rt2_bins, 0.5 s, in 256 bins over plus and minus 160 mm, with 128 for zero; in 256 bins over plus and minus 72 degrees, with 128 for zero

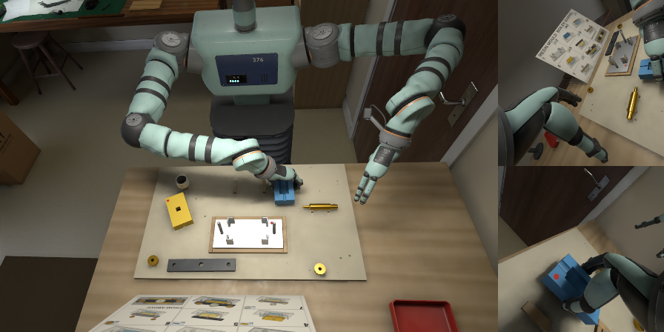R 432 103 922, 0 0 -100, -5 100 0, 49, tips 13 8 105, 20 71 105, 6 70 105. L 505 300 1046, 0 0 -100, -86 50 0, 81, tips 13 10 103, 20 -89 104, 5 -90 105. Base. Camera 907 63 1683, -59 -7 -81, -2 100 -7

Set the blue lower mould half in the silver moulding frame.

0 150 112 178 128 128 95 145 128 128 128 128 128 128 128 128 128 128 128 128 128 128 128 0 128 128 128 128 128 128 128 128 128 128 128 128
